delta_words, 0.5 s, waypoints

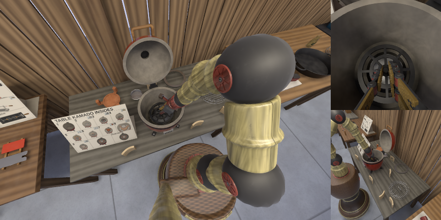R -23 780 385, -39 90 19, 44 -1 90, 15. Base. Camera 934, 0 89 45, 100 0 0

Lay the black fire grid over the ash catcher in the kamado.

R right 1 down 7 close 15
